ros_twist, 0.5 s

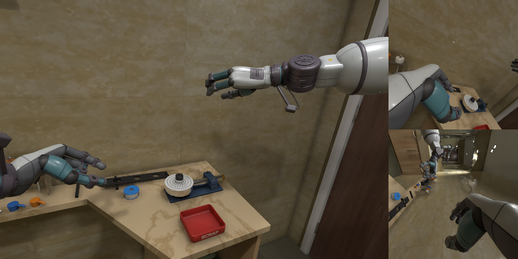R 603 -301 374, 88 8 -47, 10 93 35, 46, tips 21 24 154, 33 91 154, 9 91 154. L 577 91 194, -14 -86 -49, -98 18 -4, 29, tips 21 -24 153, 22 -92 154, 8 -54 93. Base. Camera 98 157 476, 76 -56 -33, -57 -82 6

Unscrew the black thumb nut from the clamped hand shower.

right_twist: {linear: {x: 0.053, y: 0.014, z: 0.011}, angular: {x: 0.60, y: 0.10, z: -0.34}}
right_gripper: {position: 0.046}
right_thumb: {thumb_x: 0.000, thumb_y: 0.000, thumb_z: 0.000}
right_index: {index_x: 0.000, index_y: 0.000, index_z: 0.000}
right_middle: {middle_x: 0.000, middle_y: 0.000, middle_z: 0.000}
left_twist: {linear: {x: 0.000, y: 0.000, z: 0.000}, angular: {x: 0.00, y: 0.00, z: 0.00}}
left_gripper: {position: 0.029}
left_thumb: {thumb_x: 0.000, thumb_y: 0.000, thumb_z: 0.000}
left_index: {index_x: 0.000, index_y: 0.000, index_z: 0.000}
left_middle: {middle_x: 0.000, middle_y: 0.000, middle_z: 0.000}
cmd_vel: {linear: {x: 0.000, y: 0.000}, angular: {z: 0.000}}
